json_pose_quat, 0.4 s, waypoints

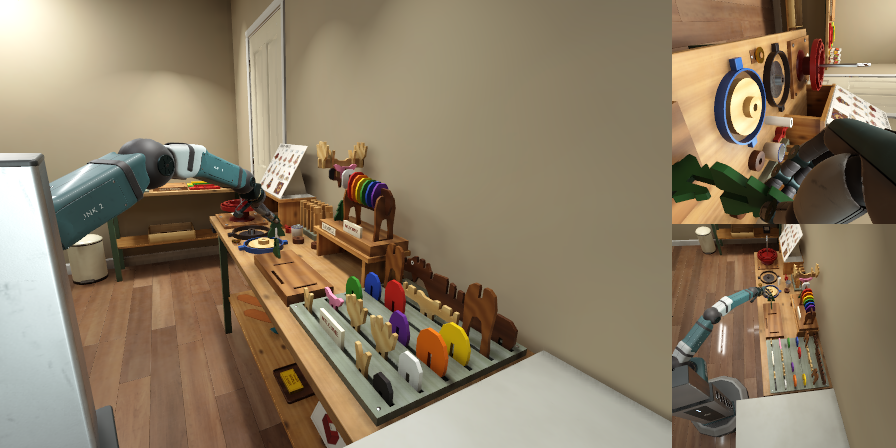R 540 -683 956, -13 -68 -72, 98 -18 -1, 5, tips 15 36 124, 24 55 125, 7 55 125. Base. Camera -484 -140 1254, 75 -61 -26, -63 -78 3
{"arm": {"position": [0.540, -0.683, 0.956], "rotation": [0.237, 0.710, 0.595, -0.293], "gripper": 0.005, "thumb": [0.015, 0.036, 0.124], "index": [0.024, 0.055, 0.125], "middle": [0.007, 0.055, 0.125]}, "base": [0.000, 0.000, 0.000]}

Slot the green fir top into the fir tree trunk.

{"arm": {"position": [0.540, -0.683, 0.945], "rotation": [0.239, 0.709, 0.595, -0.294], "gripper": 0.000, "thumb": [0.016, 0.045, 0.121], "index": [0.023, 0.052, 0.124], "middle": [0.006, 0.051, 0.123]}}
